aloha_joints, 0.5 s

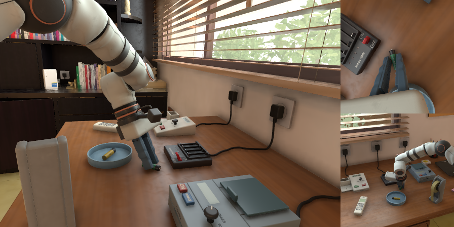R joints -52 143 67 -55 62 107, 448 -437 19, -13 -42 -90, -95 31 0, 17. Torso joints 571. Camera -19 -530 283, 96 9 -27, 10 -99 4
[-0.902, 2.499, 1.166, -0.968, 1.088, 1.868, 0.18, 0.571]

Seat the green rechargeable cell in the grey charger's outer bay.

[-0.903, 2.500, 1.164, -0.965, 1.089, 1.864, 0.00, 0.571]
